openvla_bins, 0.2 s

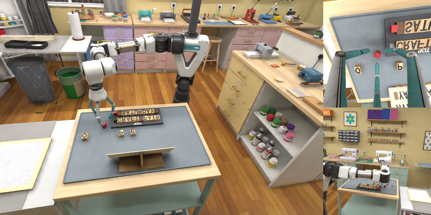R -311 64 939, -5 77 64, 90 31 -30, 54, tips 0 -33 199, 29 17 199, -30 17 200. Base. Camera 721, 6 -77 -63

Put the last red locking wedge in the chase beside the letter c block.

128 128 128 127 129 129 79 128 128 128 128 128 128 128 128 128 128 128 128
